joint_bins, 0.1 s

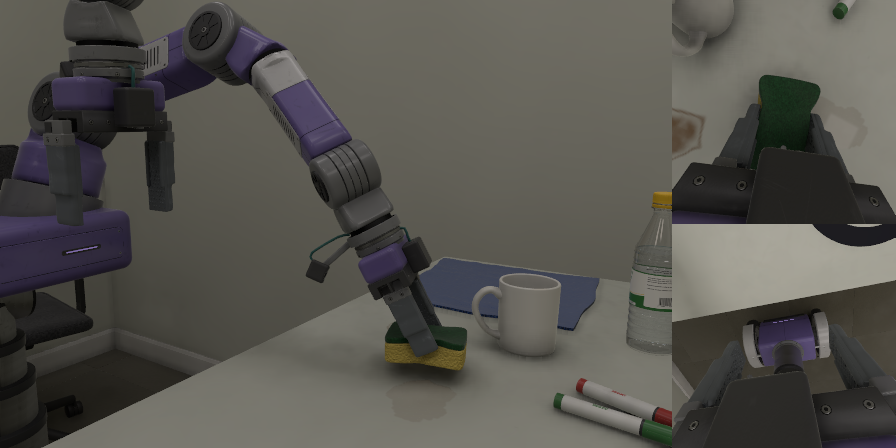R joints -26 34 -8 97 -17 57 29, 460 -55 227, 0 0 -100, 0 -100 0, 94. L joints 4 64 0 70 -59 28 58, 675 217 49, 45 14 -88, 31 -95 0, 51. Torso joints 194. Camera 963 -408 312, -55 81 -18, 83 56 0

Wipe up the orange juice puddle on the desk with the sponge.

128 128 128 128 128 128 128 255 115 121 114 146 123 124 155 134 128
